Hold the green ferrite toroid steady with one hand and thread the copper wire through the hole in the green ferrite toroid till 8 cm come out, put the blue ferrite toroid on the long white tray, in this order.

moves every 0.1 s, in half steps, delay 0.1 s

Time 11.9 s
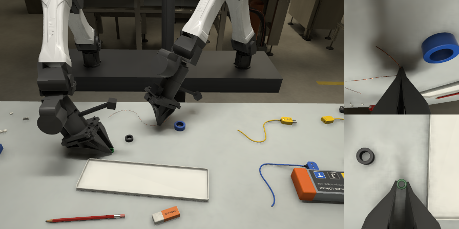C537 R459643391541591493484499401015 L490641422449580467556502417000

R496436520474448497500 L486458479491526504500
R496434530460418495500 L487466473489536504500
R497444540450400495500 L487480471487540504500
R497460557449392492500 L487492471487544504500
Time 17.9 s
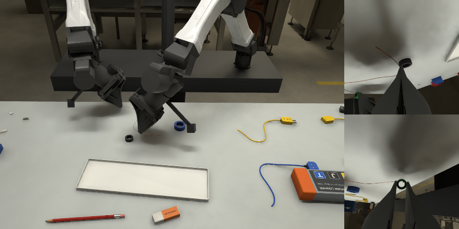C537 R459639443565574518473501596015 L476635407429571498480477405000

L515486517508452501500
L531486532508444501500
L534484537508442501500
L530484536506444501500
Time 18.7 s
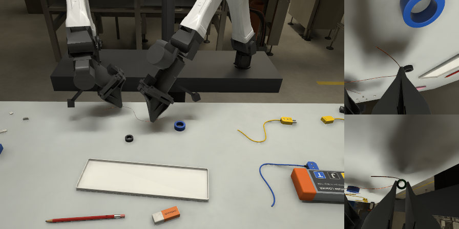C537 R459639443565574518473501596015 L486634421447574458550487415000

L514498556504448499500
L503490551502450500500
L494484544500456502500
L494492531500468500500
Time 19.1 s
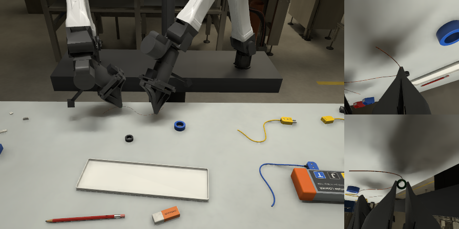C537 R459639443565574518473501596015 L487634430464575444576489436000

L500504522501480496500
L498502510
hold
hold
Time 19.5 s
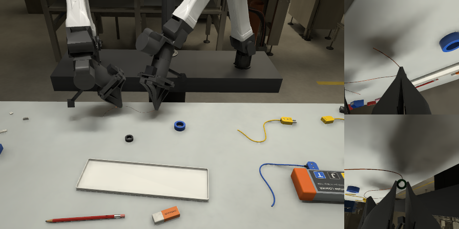C537 R459639443565574518473501596015 L487634433470576442581488442000

L494500499
hold
hold
hold
hold
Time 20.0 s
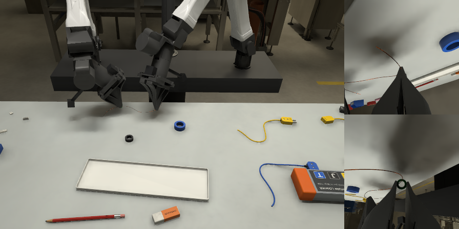C537 R459639443565574518473501596015 L487634433470576442581488442000

hold
hold
hold
hold
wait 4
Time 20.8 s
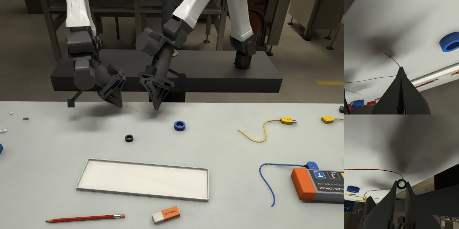C537 R459639443565574518473501596015 L487634433470576442581488442000

hold
hold
hold
hold
hold
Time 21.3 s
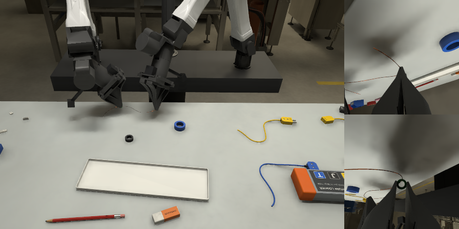C537 R459639443565574518473501596015 L487634433470576442581488442000

hold
hold
hold
hold
hold
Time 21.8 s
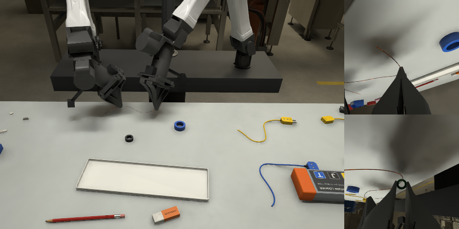C537 R459639443565574518473500596015 L487634433470576442581488442000

hold
hold
hold
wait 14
L493500497
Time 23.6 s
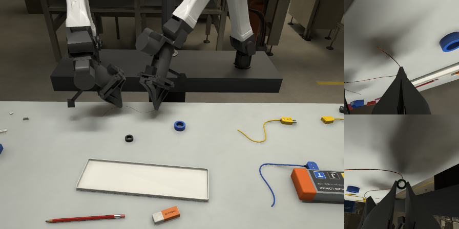C537 R459639443565574518473500596015 L487634433470576442581488442000

R502504502 L489502496500498502500
R502508502 L490506500
R504510503 L494512501
R504510503 L494518501
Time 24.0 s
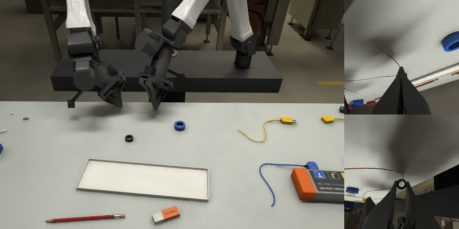C537 R459640443565574518473500596015 L486635433470576442581489443000

R503512505 L494522501
R503512507 L495522503500500498500
R503510507 L497522504
R503508505 L497520504
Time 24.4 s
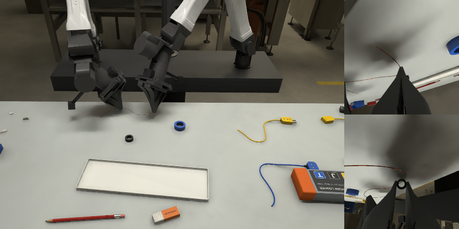C537 R459642443565574518473500596015 L485638433470576442581488442000

L496516501
L496512501
R501506506502500498517 L496508501498500500520
hold
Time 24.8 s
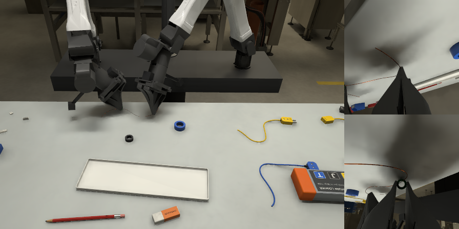C537 R459642443565574518473501596019 L485639433470576442581488442003

R503506507
hold
hold
hold
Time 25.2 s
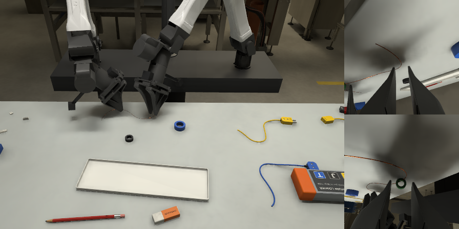C537 R459642443565574518473501596032 L484639433469575442581488442020

R504492501500500498500 L498490498500498502500
R502476498498500498500 L495472495497500504500
R498454500498502498500 L499450494
R492434500496508497500 L506432489499502504500
R476426508496520497500 L519424483501502504500
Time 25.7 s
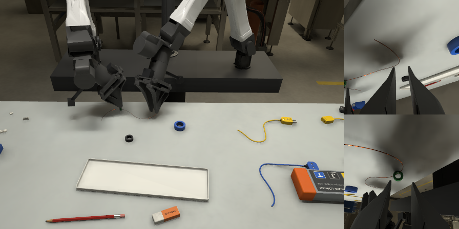C537 R458636444565574517475500597032 L486634433470576443581488442020

R460428519498532500500 L539430479503502505538
R447436533500542500500 L559448477508504501500
R441448544502546500500 L572470477512506502500
R442460546504542501500 L577490478514506503500
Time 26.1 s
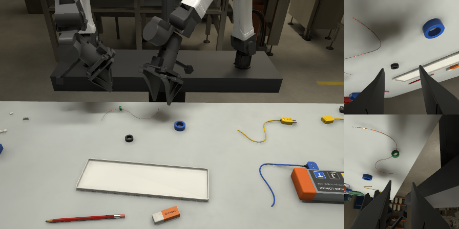C537 R448622448567574498500502600032 L496624428467578447580493440058

R451472542504534501500 L573504479513508505500
R466484530502522498500 L562522483513508507500
R480492521502512498500 L549538487513506507500
L528532491
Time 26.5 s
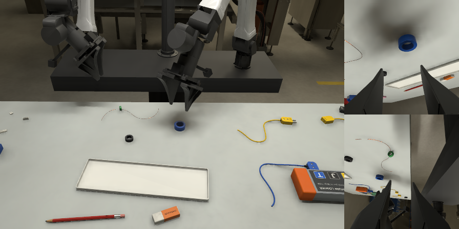C537 R441618453566574488517502599032 L508628424461581456577502436058

L512522492504502503500
R499500506 L507516497502502500500
hold
hold
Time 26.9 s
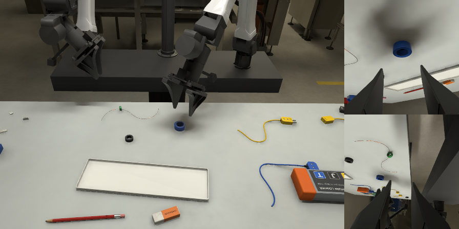C537 R440618454566574488517501598032 L509629423459580456576503435058

hold
L497512495500500498500
L488512488500498498500
L485524481499496496500
L484534479499496496500
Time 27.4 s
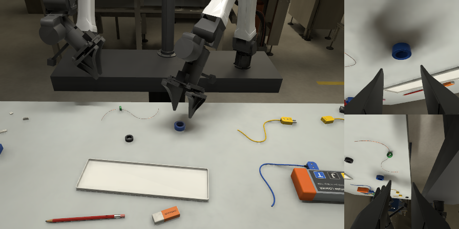C537 R440618454566574488517501598032 L508631422462581456577502436058

L488544488501498496500
L494544497502498498500
L496534499
L498526502
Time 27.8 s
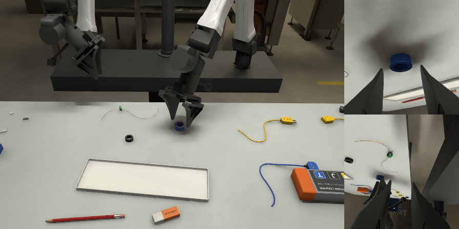C537 R440618454566574488517501598032 L506638420463582456578501437058

L501522504
L505520507503500496500
hold
hold
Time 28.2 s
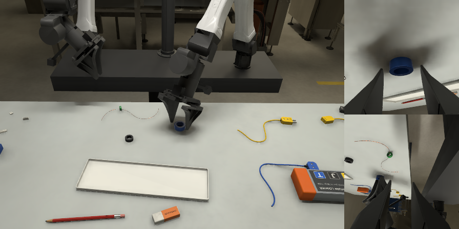C537 R440618454566574488517501598032 L506640420463582456578501437058

L503512507502500498473
hold
hold
L503510507503500496493
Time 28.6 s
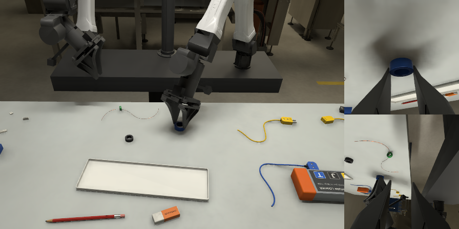C537 R440618454566574488517501598032 L506640420463582456578501437035

hold
hold
L503510507502500498500
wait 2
L501484496500500500500
L499458484498500502500
L495440460500498502500
L497436428500494502500
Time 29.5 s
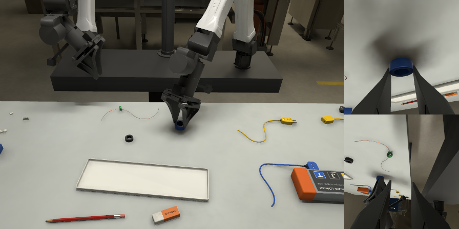C537 R440618454566574488517501598032 L507638419464583457578501437035

L499440398495490503500
L503458387496488501500
L509482386500484500500
L512500384502482498500
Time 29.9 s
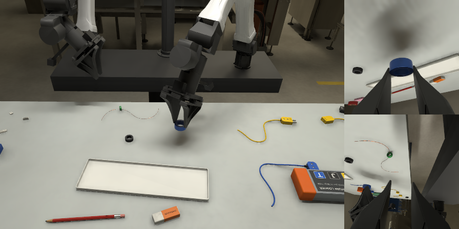C537 R440618454566574488517501598032 L507627400466581453582501443035

L512512384502482498500
L509516386502482498500
L510524392502482498500
L511532398502484498500
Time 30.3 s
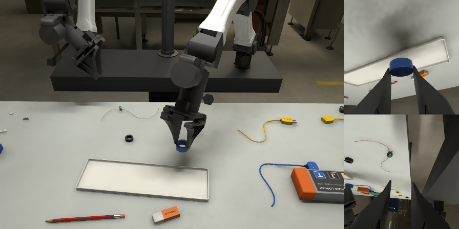C537 R440618454566574488517501598032 L508628378472582450588501453035

L511540423502488500500
L509546451502492498500
L510546478
L509544494504496499500
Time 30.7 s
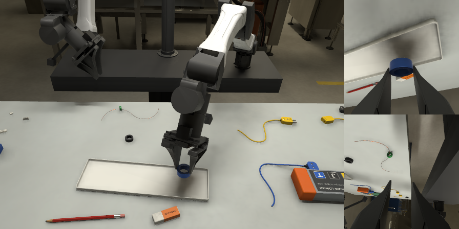C537 R440618454566574488517501598032 L509635364475582448591501458035

L506534499
L504526499
L506526501
L506528503
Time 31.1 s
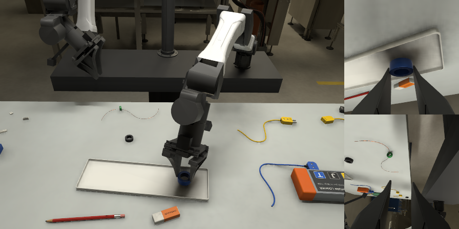C537 R440618454566574488517501598032 L510639364475582448591501459035

L506526503
hold
hold
L507518503502498498519
L506510501
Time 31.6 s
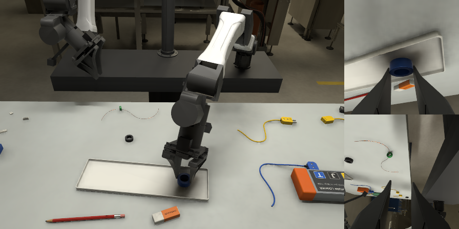C537 R440618454566574488517501598032 L510639364475582448591501459035

L504492499500498500500
L503468494498498502500
L505446495
R502500502 L510426500496500501500
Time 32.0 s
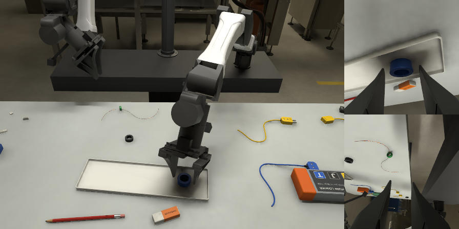C537 R440618454566574488517501598032 L510639364476582449591501459054

L522412512495500503500
L534408523495500503500
L549416534
L553432534496500501500
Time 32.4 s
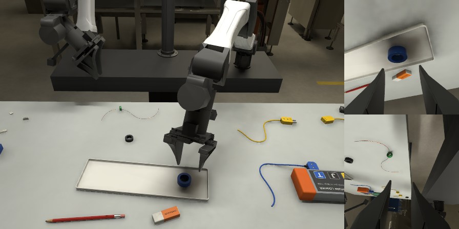C537 R440618454566574488517501598032 L514628367475582449591502459054

L552452538
L546468537
L532478526
L518482514498500502500
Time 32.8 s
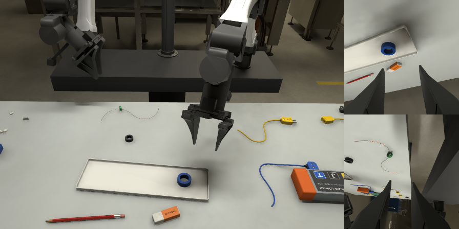C537 R440618454566574488517501598032 L524618375476582448591501459054

L507482503
hold
L503484496
hold
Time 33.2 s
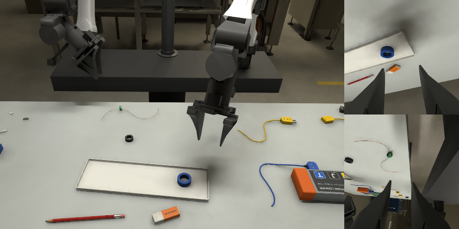C537 R440618454566574488517501598032 L525618376476582449591502459054

hold
hold
hold
hold
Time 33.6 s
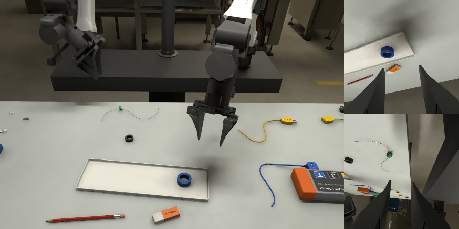C537 R440618454566574488517501598032 L525618376476582449591501459054

hold
hold
hold
hold
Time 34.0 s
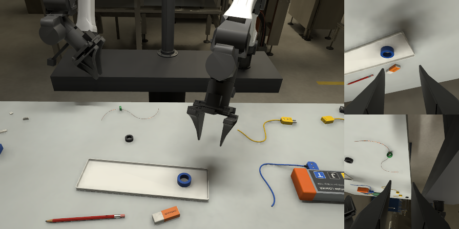C537 R440618454566574488517501598032 L525618376476582449591501459054

done
